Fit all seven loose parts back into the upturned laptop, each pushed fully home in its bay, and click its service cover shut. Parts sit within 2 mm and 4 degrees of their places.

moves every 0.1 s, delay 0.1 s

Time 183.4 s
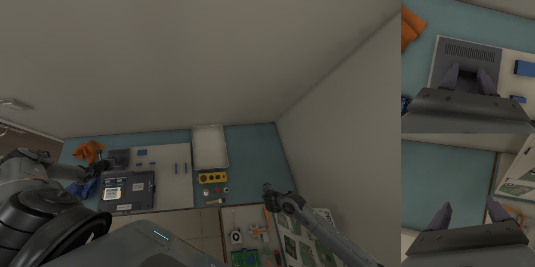C568 R601711246543588519542499409080e619603186 L351742301496587549600500508043e364606266 E525568

hold
L500500500500500500493
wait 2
L500499500
L500496500
L500490501
L500484500
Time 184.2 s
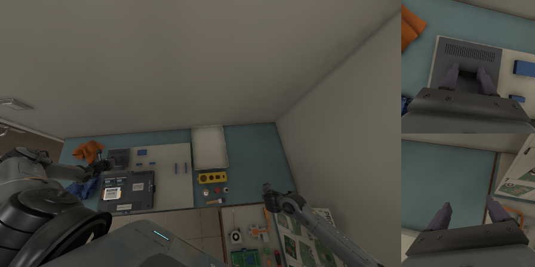C568 R601711246543588519542499409080e619603186 L351740301496587549600500508043e363605266 E525568

L500480493
L501479484
L504482472
L506487463
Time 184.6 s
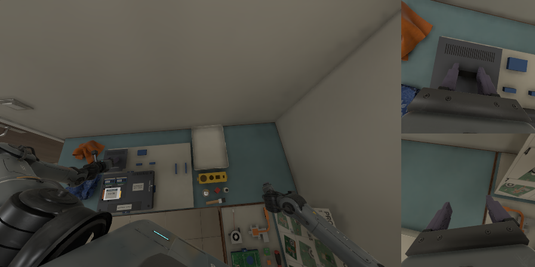C568 R601711246543588519542499409080e619603186 L352731294496587549600500508043e359595267 E525568

L507493454
L507497449e500508491
L508500446
L509503449
